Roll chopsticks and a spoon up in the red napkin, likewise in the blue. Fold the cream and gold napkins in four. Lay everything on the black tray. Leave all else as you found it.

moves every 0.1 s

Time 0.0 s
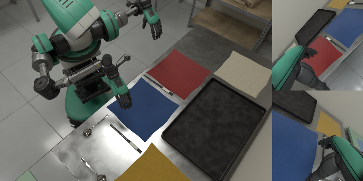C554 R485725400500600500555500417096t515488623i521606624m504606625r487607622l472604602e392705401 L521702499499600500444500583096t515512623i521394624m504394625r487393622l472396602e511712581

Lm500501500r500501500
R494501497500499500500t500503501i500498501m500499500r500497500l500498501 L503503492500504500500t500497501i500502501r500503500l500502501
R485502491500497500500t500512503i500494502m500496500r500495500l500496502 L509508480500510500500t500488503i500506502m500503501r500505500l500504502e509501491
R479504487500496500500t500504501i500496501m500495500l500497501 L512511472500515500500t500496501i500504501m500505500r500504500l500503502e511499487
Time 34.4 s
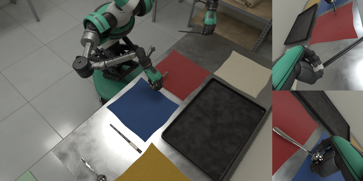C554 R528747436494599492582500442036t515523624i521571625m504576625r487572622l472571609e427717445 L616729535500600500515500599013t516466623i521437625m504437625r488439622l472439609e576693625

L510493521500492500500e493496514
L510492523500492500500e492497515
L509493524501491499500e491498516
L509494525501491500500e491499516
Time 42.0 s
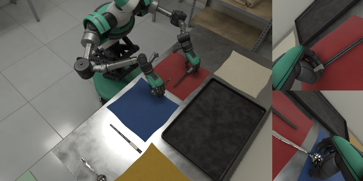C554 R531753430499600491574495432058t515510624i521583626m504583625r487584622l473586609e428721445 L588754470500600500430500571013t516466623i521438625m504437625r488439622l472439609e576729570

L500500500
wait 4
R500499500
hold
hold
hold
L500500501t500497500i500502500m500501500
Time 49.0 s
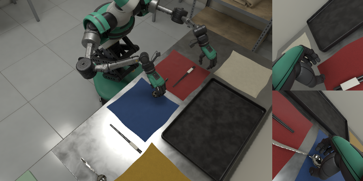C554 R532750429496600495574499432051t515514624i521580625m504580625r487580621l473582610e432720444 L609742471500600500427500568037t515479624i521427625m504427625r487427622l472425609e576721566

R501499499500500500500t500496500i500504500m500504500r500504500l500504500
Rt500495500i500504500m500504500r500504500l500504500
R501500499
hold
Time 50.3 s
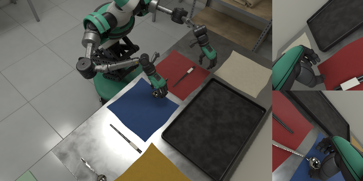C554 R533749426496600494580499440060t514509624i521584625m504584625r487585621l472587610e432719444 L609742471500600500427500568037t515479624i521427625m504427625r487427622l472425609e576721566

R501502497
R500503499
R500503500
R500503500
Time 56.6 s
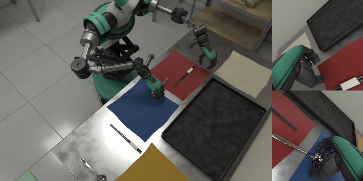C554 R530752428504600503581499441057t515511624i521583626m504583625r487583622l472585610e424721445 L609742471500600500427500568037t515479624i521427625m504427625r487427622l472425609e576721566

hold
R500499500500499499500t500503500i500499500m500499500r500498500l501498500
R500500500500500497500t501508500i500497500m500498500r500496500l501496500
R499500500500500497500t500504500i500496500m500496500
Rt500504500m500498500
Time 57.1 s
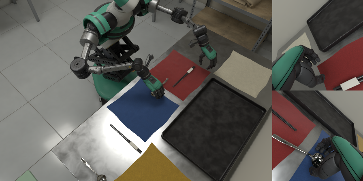C554 R530753428507600504581496442050t515516624i521580626m504581625r488580622l473581610e422721446 L609742471500600500427500568037t515479624i521427625m504427625r487427622l472425609e576721566

Rt500499500m500498500
R500500500t500499500
Rt500501500i500499500r500498500l500498500
R500500500t500505500i500497500m500499500
Rt500501500i500498500m500498500r500498500l499500500
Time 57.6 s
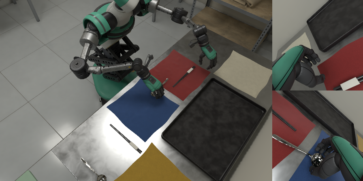C554 R530753428507600504581496442045t515518624i521577626m504579625r488578622l473579610e422721446 L609742471500600500427500568037t515479624i521427625m504427625r487427622l472425609e576721566

Rt500503500i500498500l499500500
Rt500501500i500498500m500498500r500498500
Rt500502500m500499500r500498500l500497500
Rt500506499i500496499m500498499r500498500
Rt500501500i500499500m500499500
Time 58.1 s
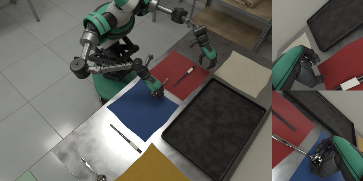C554 R530753428507600504581496442038t515522624i521574625m504576625r488576622l472577610e422721446 L609742471500600500427500568037t515479624i521427625m504427625r487427622l472425609e576721566

Rt500504500i500497500m500498500r500497500l500498500
Rt500499500i500499500m500497500
Rt500503500i500498500m500499500
Rt500498500i500501500m500498500
Ri500501500
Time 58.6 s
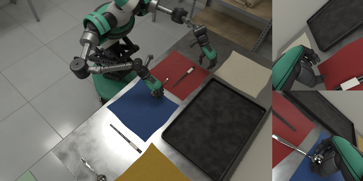C554 R530753428507600504581496442035t515523624i521573625m504573625r488573622l472576610e422721446 L609742471500600500427500568037t515479624i521427625m504427625r487427622l472425609e576721566

hold
hold
Rt500497500i500502500m500503500r500503500l500502500
R499499501t500496500i500503500m500504500r500504500l500503500
R499499501501500501500t500495500i500505500m500505500r500506500l500505500
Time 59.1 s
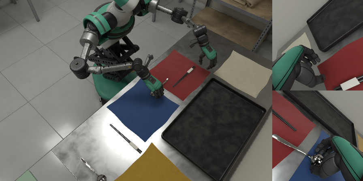C554 R530753428507600504581496442041t515519624i521575625m504575625r488575622l472577610e422721446 L609742471500600500427500568037t515479624i521427625m504427625r487427622l472425609e576721566

R499500501t500497500i500503500m500502500r500503500l501503500
R499500501501500501500t500495500i500505500m500505500r500505500l501505500
R499500501501500501500t500497500i500502500m500502500r500502500l500502500
R500499500501500501500t500494500i500506500m500506500r500506500l500505500
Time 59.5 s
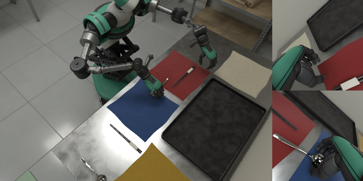C554 R529753428505600505581499442051t515514624i521580625m504580625r488581622l473583610e423721446 L609742471500600500427500568037t515479624i521427625m504427625r487427622l472425609e576721566

R500499500
R500500500500500501500
R500501501500500501500
R500502501
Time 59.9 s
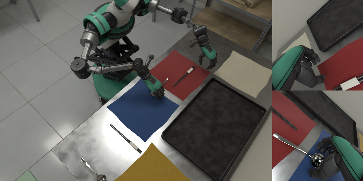C554 R529753428504600506581500442059t515510624i521584625m504584625r488585622l473587610e424721446 L609742471500600500427500568037t515479624i521427625m504427625r487427622l472425609e576721566

R500502500501500501500
hold
R500500500500500500500
hold
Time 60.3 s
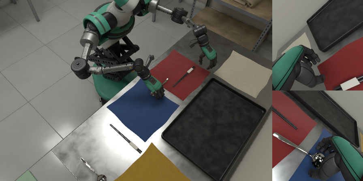C554 R529754428503600506581501442059t515510624i521584625m504584625r488585622l473587610e424721445 L609742471500600500427500568037t515479624i521427625m504427625r487427622l472425609e576721566

hold
R500500500498500497500t500501500i500498500m500498500r500498500l500498500 L499505498
R499500500496500495500t500504500i500497500r500497500l500499500 L498511497499500499500
R499500500497500496500t500505500i500498500m500499500r500496500l500497499 L498513496
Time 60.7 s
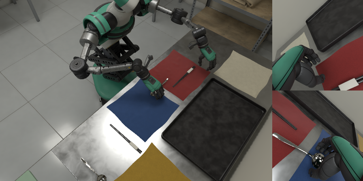C554 R529754428507600503581496442055t515512624i521582625m504583625r488583622l473585610e422722446 L609745470501600500427501568037t515479624i521427625m504427625r487427622l472425609e576722566

R499499500498500497500t500507500i500497500m500499500r500495500l500496499 L499511497
R500499500t500503500i500496500m500495500l500498500 L499510497
Rt500502500i500498500m500499500r500496500l500496500 L499510497499500499500
Ri500498500m500499500r500498500l500497500 L499509498
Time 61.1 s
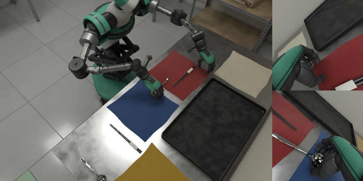C554 R529754428510600502581493442048t515516624i521579625m504580625r488578622l473580609e420722446 L608749468502600499427502568037t515479624i521427625m504427625r487427622l472425609e575724566

R500500500t500504500i500495500m500495500r500496500l500496500 L500507499
Rm500495500l500497500 L500506500
Rt500504500i500495500m500495500r500496500l500496500 L499506500
Rt500500501i500499500m500500501 L500505500
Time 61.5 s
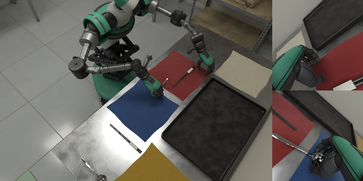C554 R529754428509600502581493442039t515520624i521573625m504575625r488574622l473575609e420722446 L608752468502600499427502568037t515479624i521427625m504427625r487427622l472425609e575726567

Rt500504500i500498500m500499500r500497500l500497500 L500505500
Rt500507499i500496500m500498500 L500504500
Rt500506499m500497499r500497500l500497500 L500503501
Rt500499500i500496500m500495500r500497500 L500502501
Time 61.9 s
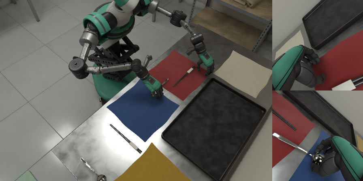C554 R529754428509600502581493442032t515525624i521570625m504573625r488570622l473572609e420722446 L608754468502600499427502568037t515479624i521427625m504427625r487427622l472425609e575727567

Ri500498500m500495500 L500502500
Rt500499500m500501500
Rt500506499i500498499m500500499 L499500500
Rt500508499i500497499
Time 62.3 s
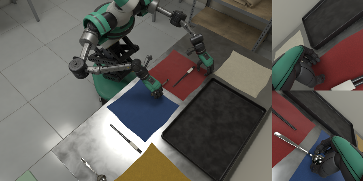C554 R529754428509600502581493442029t515525624i521567625m504571625r488569622l473571609e421722446 L608755468502600499427502568037t515479624i521427625m504427625r487427622l472425609e575727567

Rt500499500i500501500m500500501r500499500l500498500
Rt500501500i500499500m500499500r500496500l500495500
R500499500t500501500r500501500l500499500
R500497500i500498500r500501500l500502500
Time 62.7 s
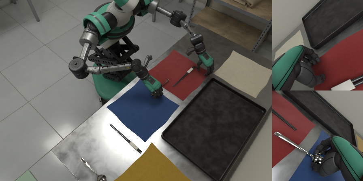C554 R529754428509600502581493442026t515527624i521566625m504570625r488568622l472569609e421722446 L608755468502600499427502568037t515479624i521427625m504427625r487427622l472425609e575727567

R500496500t500503500m500499500r500502500
R500496501
R500496501t500497501i500503501m500498501
hold
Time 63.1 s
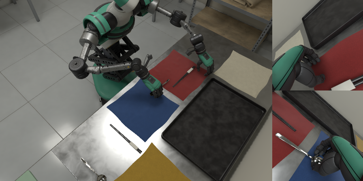C554 R530752428509600502581493442026t515528624i521567625m504569625r488569622l472571609e421722446 L608755468502600499427502568037t515479624i521427625m504427625r487427622l472425609e575727567

R499498500i500502500m500499500
hold
hold
R500499500
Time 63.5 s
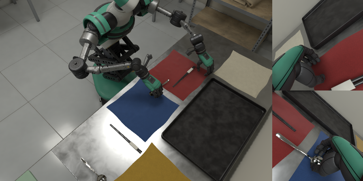C554 R529752428509600502581493442028t515526625i521568625m504569625r488569622l472571609e421721446 L608755468502600499427502568037t515479624i521427625m504427625r487427622l472425609e575727567

hold
hold
hold
R500497501t500497500i500503500m500502500r500503500l500502500
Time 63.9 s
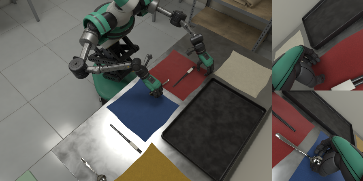C554 R529752428509600502581493442028t515526625i521568625m504569625r488569622l472571609e421721446 L608755468502600499427502568037t515479624i521427625m504427625r487427622l472425609e575727567

R500495501
R500493501t500495500i500505500m500505500r500505500l500505500
R500493501t500498500i500502500m500502500r500502500l500502500
R500494502t500495500i500505500m500505500r500504500l500505500
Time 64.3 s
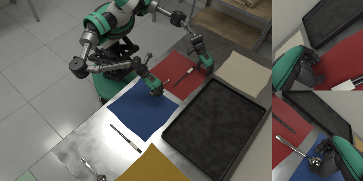C554 R529749428510600502581493442036t515521625i521573625m504573625r488574622l472575609e421721446 L608755468502600499427502568037t515479624i521427625m504427625r487427622l472425609e575727567

R500495502t500498500i500502500m500502500r500502500l500502500
R501494503500501501500t500494500i500505500m500506500r500505500l500506500
R502494504500502502500t500498500i500501500m500502500r500502500l500502500
R504494505500503503500t500494500i500506500m500506500r500506500l500506500
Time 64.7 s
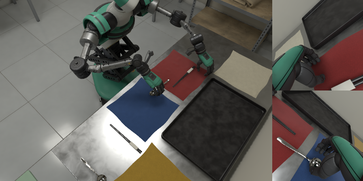C554 R530747429508600502580495440046t515517625i521577625m504578625r488578622l472580609e423720446 L608755468502600499427502568037t515479624i521427625m504427625r487427622l472425609e575727567

R505494506499504504500t500498500i500502500m500501500r500502500l500501500
R507494508499505505500t500493500i500507500m500506500r500506500l500506500
R507495508499505505500l501504500
R504497505499503504500l500504500
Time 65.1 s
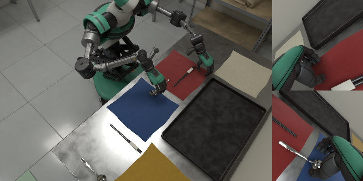C554 R533745432501600500576499435059t515510625i521584625m504584625r487584622l473586609e430720445 L608755468502600499427502568037t515479624i521427625m504427625r487427622l472425609e575727567

R501498502i500501500l500501500
hold
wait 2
Rt500498500i499503501m500495499r500499500
Rt500491501i497510501m500481490r500485495l501493501
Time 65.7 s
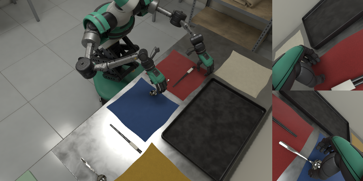C554 R533745432500600500576500435061t515509625i521586626m504583625r487584622l472587609e431719444 L608755468502600499427502568037t515479624i521427625m504427625r487427622l472425609e575727567

Rt500484500i495516500m501464470r501464479l504468494
Rt500483498i495516497m502467456r502459455l507453473
Rt500488498m502482463r503475453l505464454
Rm501496480r501492473l502486461
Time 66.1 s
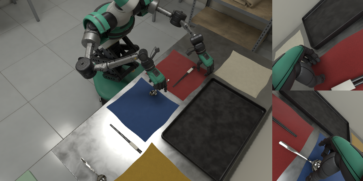C554 R533745432500600500576500435069t515490624i515604624m506544581r490540578l479539582e431719444 L608755468502600499427502568037t515479624i521427625m504427625r487427622l472425609e575727567

Ri500502500l500500479
Rm500500498r500500498l500500495
Rr500500498l501500498
Rr500500498l501500498
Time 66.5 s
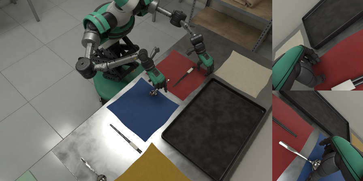C554 R533745432500600500576500435072t515488623i515606624m506544574r490539569l479538561e431719444 L608755468502600499427502568037t515479624i521427625m504427625r487427622l472425609e575727567

Rt500506502i500497501r500501497l500501498
R500500501t500508502i499495502
R500501501t500507501i499493501
Rt500504500i500495501
R500501501t500503500i500498500
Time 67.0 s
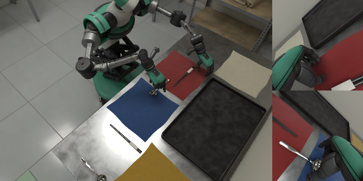C554 R533745433500600500576500435058t515496625i515596627m506544574r490540566l479539560e431719444 L608755468502600499427502568037t515479624i521427625m504427625r487427622l472425609e575727567

Rt500504500
R500501500t500504500i500500499
R501501500t500503500i500497499
Rt500503499i500498498
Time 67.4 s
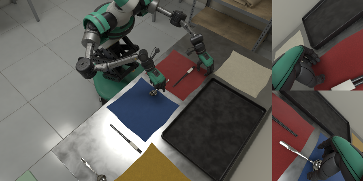C554 R533746433500600500576500435052t515501625i515592627m506544574r490540566l478539560e431720444 L608755468502600499427502568037t515479624i521427625m504427625r487427622l472425609e575727567

R500500501t500503499i500498498
R500501501t500504496i500496492
Rt500505494i500497494
R500501501t500504499i500499501
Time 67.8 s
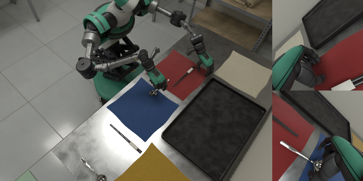C554 R533746433500600500576500435043t515507621i515586620m506544574r490540566l478539560e431720444 L608755468502600499427502568037t515479624i521427625m504427625r487427622l472425609e575727567

Rt500506499i500495500m500500497r500500497l501501498
R500500501t500502495i500496493m500499500r500500499l501500500
R500500501t500500494i500498492m500500501r500500501
R500501501t500501492i500500492l500500501
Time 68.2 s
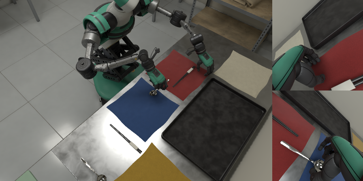C554 R533746433500600500576500435037t515511616i515582616m506543574r490540566l479539559e432720444 L608755468502600499427502568037t515479624i521427625m504427625r487427622l472425609e575727567

Rt500503492i500497492
R500501500t501505492i501496493
R501501501t501505495i501496496
Rt501505498i501495499
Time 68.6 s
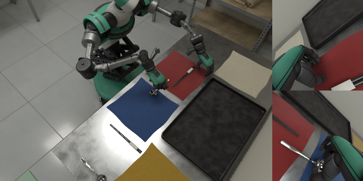C554 R533747433500600500576500435030t516516607i516578608m506544574r490540566l479539560e432720445 L608755468502600499427502568037t515479624i521427625m504427625r487427622l472425609e575727567

R500501501t500504499
Rm500500499r500500499l500500499
R500501500i500498500m500500499l500499500
Rt501503500i501495500m500499500
